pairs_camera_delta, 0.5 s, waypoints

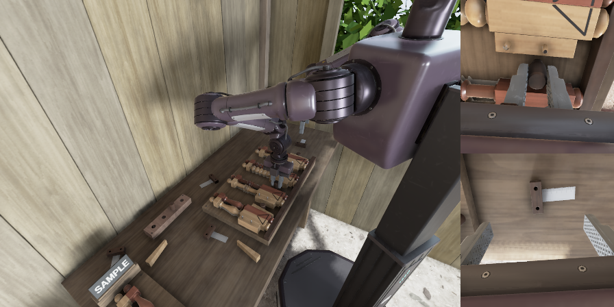R 397 -147 1206, 5 81 59, 48 -53 69, 110. L 199 129 963, 6 81 59, 83 29 -48, 21. Base. Camera 1546, -6 -81 -59

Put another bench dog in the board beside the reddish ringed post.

R: position x=+0 y=+0 z=+0 rotation rx=+0.0 ry=+0.0 rz=-0.1 | L: position x=+1 y=+12 z=+8 rotation rx=-0.1 ry=+0.0 rz=+0.1 grip=-21 | base forward=+0 left=+0 turn_left=+0.0
